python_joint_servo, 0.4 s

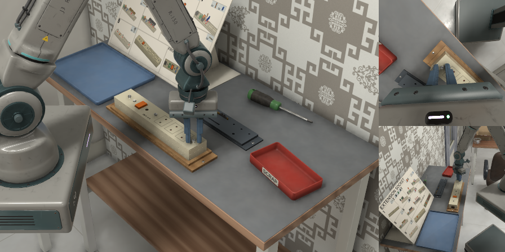R joints -26 30 -3 127 2 24 112, 424 156 64, 0 -1 -100, -100 1 0, 16. Torso joints 580. Base. Camera 434 -976 951, -1 80 -60, 100 1 -1
arm.servo_j([-0.452, 0.517, -0.047, 2.210, 0.036, 0.419, 1.955])
arm.gripper.move(0.016)
torso.move(0.580)
base.move(0.000, 0.000, 0.000)

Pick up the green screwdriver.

arm.servo_j([-0.447, 0.494, -0.040, 2.205, 0.040, 0.450, 1.944])
